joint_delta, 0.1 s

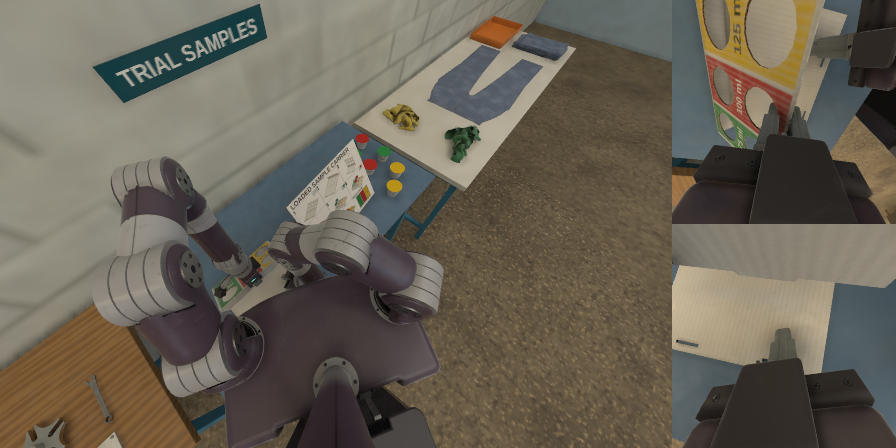R joints -52 59 60 75 1 -57 0, 293 103 21, 43 51 -74, 77 -63 1, 0. L joints 2 34 42 115 -6 -9 -55, 284 194 124, -4 -2 -100, -85 -52 4, 18. Torso joints 941. Base. Camera 1 -16 919, 46 -14 -88, -30 -95 0

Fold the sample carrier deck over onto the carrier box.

R502518493484498512501500 L498546407564323517666482 T499 B500500500
